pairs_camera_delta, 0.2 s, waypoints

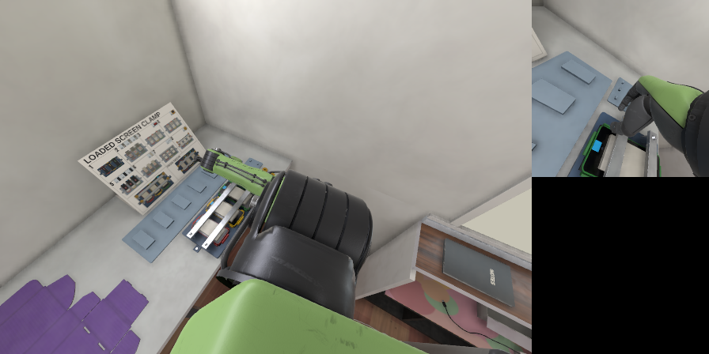R -152 -10 903, -5 62 79, 52 -66 55, 16, tips 17 26 124, 15 69 125, 6 44 74, -10 40 66. Base. Head -68 53. Camera 781, 0 -61 -80

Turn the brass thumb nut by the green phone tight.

position x=+32 y=+25 z=-19 rotation rx=+1.3 ry=+3.4 rz=-1.7 grip=+1 thumb thumb_x=-2 thumb_y=-1 thumb_z=+0 index index_x=+0 index_y=-1 index_z=+0 middle middle_x=+0 middle_y=+0 middle_z=+0 ring ring_x=+0 ring_y=+0 ring_z=+0 | base forward=+0 left=+0 turn_left=+0.0 | head pan=+0.1 tilt=+0.0
